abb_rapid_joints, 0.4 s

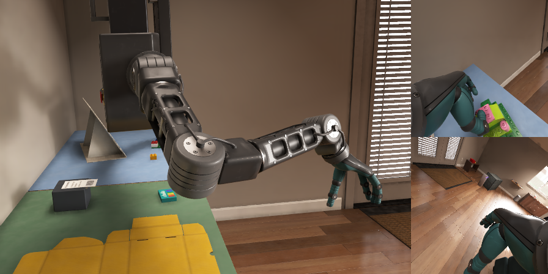R joints 0 65 -6 114 48 -61 28, 506 -406 926, 0 0 -100, 100 0 0, 96, tips 15 -12 123, 21 106 124, 4 106 125, -13 107 122. L joints -38 58 64 63 53 -58 20, 210 927 951, 12 -4 -99, -32 -95 -1, 25, tips 16 -19 107, 17 -74 107, 6 -44 74, -10 -40 66. Torso joints 456. Base. Camera -86 -1243 1334, 24 94 -23, 97 -25 -3
T_ROB_R: MoveAbsJ [-0.4,64.6,-6.2,113.9,47.9,-61.0,27.8], vmax, fine, tool0;
T_ROB_R: g_MoveTo 96.0;
T_ROB_R: Set_thumb [15.0,-12.0,123.1];
T_ROB_R: Set_index [21.1,105.7,124.2];
T_ROB_R: Set_middle [4.0,106.3,125.3];
T_ROB_R: Set_ring [-12.5,106.7,121.6];
T_ROB_L: MoveAbsJ [-38.2,57.6,64.1,62.8,53.1,-58.1,20.0], vmax, fine, tool0;
T_ROB_L: g_MoveTo 24.5;
T_ROB_L: Set_thumb [16.2,-19.5,106.6];
T_ROB_L: Set_index [16.5,-74.2,107.4];
T_ROB_L: Set_middle [6.0,-43.8,74.2];
T_ROB_L: Set_ring [-10.2,-40.3,65.7];
Set_torso [456.0];
Set_base [0.0,0.0,0.0];

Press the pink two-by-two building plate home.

T_ROB_R: MoveAbsJ [-0.5,64.8,-6.0,113.9,48.0,-61.0,27.7], vmax, fine, tool0;
T_ROB_R: Set_thumb [14.9,-12.0,123.1];
T_ROB_L: MoveAbsJ [-37.8,56.2,63.0,63.4,52.6,-56.9,20.2], vmax, fine, tool0;
T_ROB_L: g_MoveTo 24.6;
T_ROB_L: Set_thumb [16.6,-19.0,106.5];
T_ROB_L: Set_index [16.5,-74.1,107.4];
T_ROB_L: Set_middle [6.5,-43.8,73.8];
T_ROB_L: Set_ring [-10.2,-41.0,65.0];
Set_base [0.1,0.0,0.0];
